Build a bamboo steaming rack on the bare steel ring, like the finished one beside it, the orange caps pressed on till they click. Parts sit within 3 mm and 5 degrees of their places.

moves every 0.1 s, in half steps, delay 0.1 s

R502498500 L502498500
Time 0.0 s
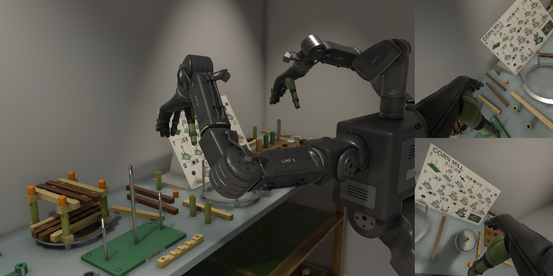C515 R573564608500600500441500581096t515488623i521606624m504606625r487607622l472604602e654535624 L486571528500600501559501419096t515512623i521394624m504394625r487393622l472396602e518571453

hold
L502500500
L500502498502498500500
L497506496502496498500
L495510497501494496500
L494514497501492494500
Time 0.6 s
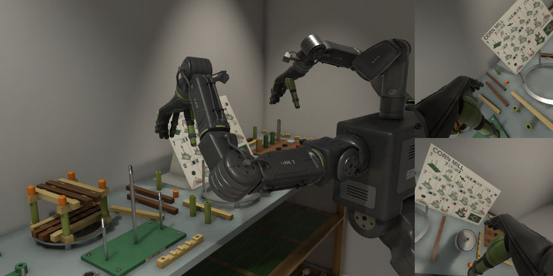C515 R572563608500600500441500581096t515488623i521606624m504606625r487607622l472604602e654535624 L485572527501600502560501420096t515512623i521394624m504394625r487393622l472396602e517573453

L494518497503492494500
L494520499503492494500
Re496500499 L495522505503492494500e493528507
L493524511503494494500e487530512
L496524519503494494500e487534520
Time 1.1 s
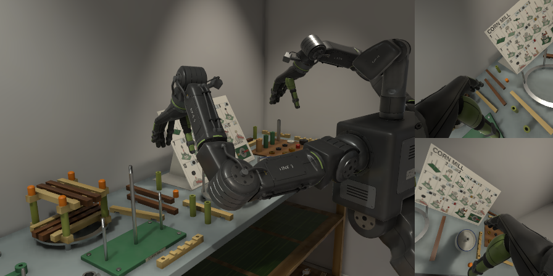C515 R572563608500600500441500580096t515488623i521606624m504606625r487607622l472604602e654535624 L483577527507600504566499425096t515512623i521394624m504394625r487393622l472396602e517578454

L500524526503496494500e485530524
L500520532501496494500e484526528
L503518538e482524535
L508512543499500496500e481516539
L510508547e483510537
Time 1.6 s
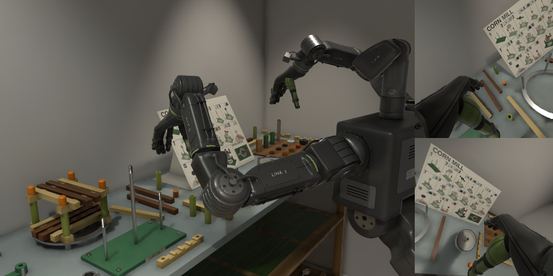C515 R572563608500600500441500580096t515488623i521606624m504606625r487607622l472604602e654535624 L483584535512599506568496427096t515512623i521394624m504394625r487393622l472396602e513586461

L511500549e483504539
L515496550499502504500e483498541
L517490550497502506500e484492543
L519488548497502506500e486490542
L518484546497502506500e487488540
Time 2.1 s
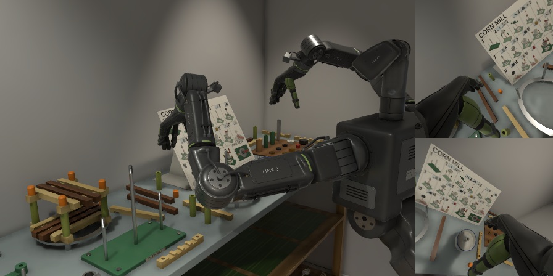C515 R572564608500600500441500580096t515488623i521606624m504606625r487607622l472604602e654535624 L486584548511599504567496426096t515512623i521394624m504394625r487393622l472396602e508587472

L516482542497502508500e490480532
L515480536497502508500e492478527
R504498499 L516480528497502508500e493478523
L515482524497500508500e493482523
L511482519499500508500e494488519
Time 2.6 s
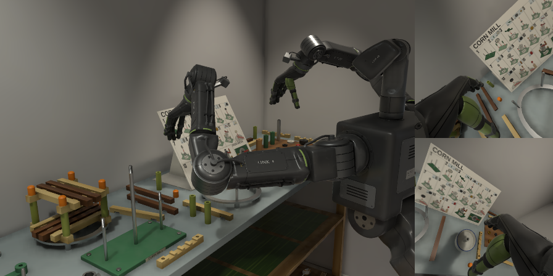C515 R572564608500600500441500580096t515488623i521606624m504606625r487607622l472604602e654535624 L489580558504600501566498425096t515512623i521394624m504394625r487393622l472396602e505581482

L508486515499500506500e498490514
Re498496500 L507492509e499490506
hold
hold
hold
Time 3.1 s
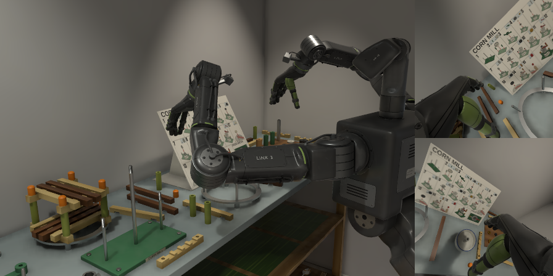C515 R572564608500600500441500581096t515488623i521606624m504606625r487607622l472604602e654534624 L490578561500600500567500425096t515512623i521394624m504394625r487393622l472396602e505579485

hold
hold
L504496499
L506494499
hold
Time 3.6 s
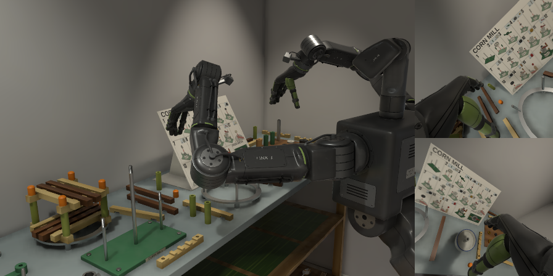C515 R572564608500600500441500581096t515488623i521606624m504606625r487607622l472604602e654534624 L490578560501600500567500425096t515512623i521394624m504394625r487393622l472396602e505579485

hold
hold
hold
Li501500500r500507501l500501500
Li502500500m501500500r500533498l502518507
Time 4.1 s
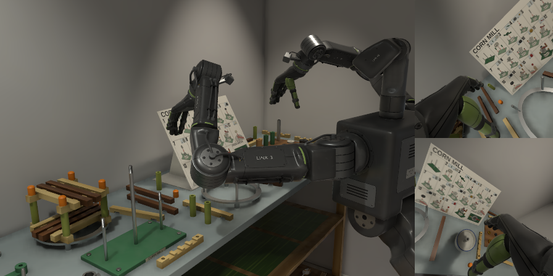C515 R572564608500600500441500581096t515488623i521606624m504606625r487607622l472604602e654534624 L491578560501600500567500425096t515512623i521394624m504394625r487393622l472396602e505579485

Lm502500500r502561474l505549500
Li502500500r502555453l507562474
Lr504530452l505543455
Lr502507473l503515461
Lr500501491l501500480
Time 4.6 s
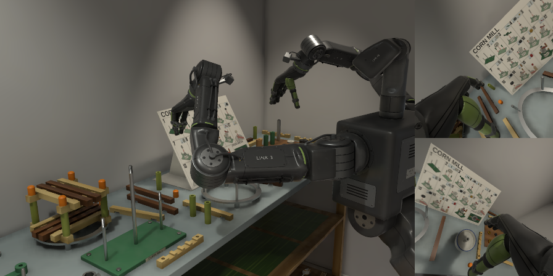C515 R572564608500600500441500581096t515488623i521606624m504606625r487607622l472604602e654534624 L491577560501600500567500425096t515512623i524395624m506394625r490460574l478462572e505579485

Lr500500494
Ll501500497
R502500498498500502500 Lr500500498
R501502492492500503500 Lr500500499l500500499
R500506486486500504500e504504501
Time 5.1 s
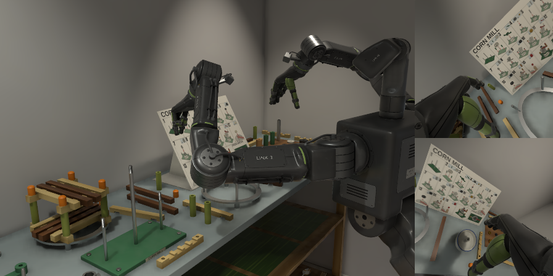C515 R572564608499600499441500580096t515488623i521606624m504606625r487607622l472604602e654534624 L491577560501600500567500425096t515512623i524395624m506394625r490460567l479461560e505579485

R499508480481502507500e508504501
R498510474475502509500e511506505
R499510466467504511500e513506508
R499510460461506511500e515508510
R498506452455506512500e515510510
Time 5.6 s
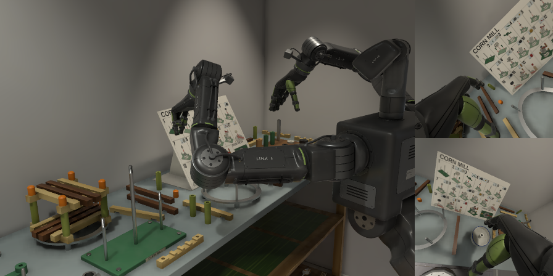C515 R571567600492597476442515580096t515488623i521606624m504606625r487607622l472604602e656536626 L491577560501600500567500425096t515512623i524395624m506394625r490460566l479461560e505579485

R497502446447510513500e520512511
R498494442439514512500e522512513
R500486439433516511500e524514513
R502474439427520510500e526516515
R502462443420524507500e528518514
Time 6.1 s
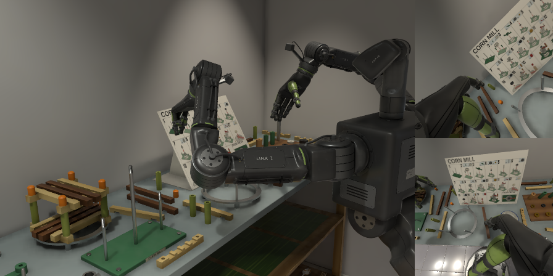C515 R569565583477570432447550569096t515488623i521606624m504606625r487607622l472604602e661539629 L491578560501600500567500425096t515512623i524395624m506394625r490460566l479461560e505579485

R501448449414528506500e530520514
R499436460407532500500e532522514
R498424474399534498500e534522514
R497416494394538492500e536524513
R498410516389538487500e538524511
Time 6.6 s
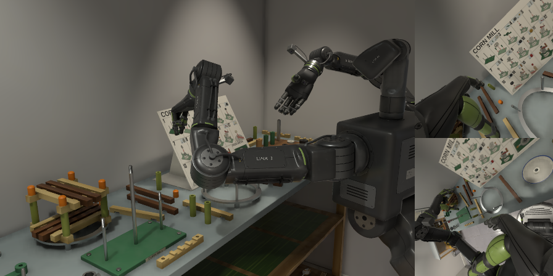C515 R567546571452498412461590520096t515488623i521606624m504606625r487607622l472604602e670544632 L491577560501600500567500425096t515512623i524395624m506394625r490460566l479461560e505579485

R497410539384538481500e538524509
R496414561380538478500e538524509
R499424583375538475500e540526509
R505434598369534471500e539526507
R511448610365528472500e539526505
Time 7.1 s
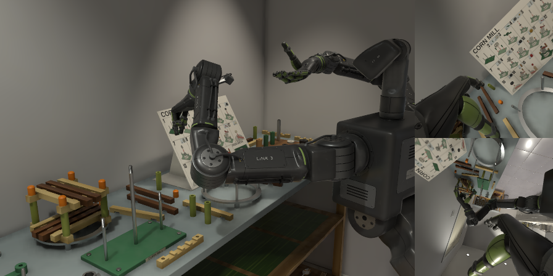C515 R565522589421443475471569434096t515488623i521606624m504606625r487607622l472604602e680550634 L491577560501600500567500425096t515512623i524395624m506394625r490460566l479461560e505579485

R518462615363524472500
R524476618361520474500
R530488615360518479500
R535500610360518483500
R545512605363522486500
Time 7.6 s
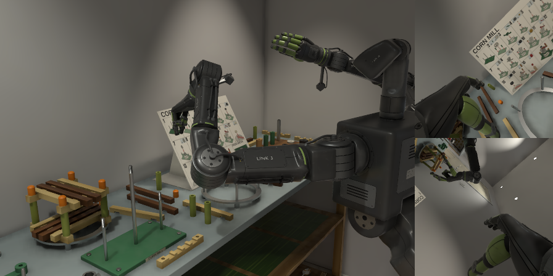C515 R569516623413485547460466415096t515488623i521606624m504606625r487607622l472604602e690555635 L491577560501600500567500425096t515512623i524395624m506394625r490460566l479461560e505579485

R549524596373528489500e535506491
R553534582391532488500e533498488
R558540567409536486500
R562546554423538482500
R564546542437538480500
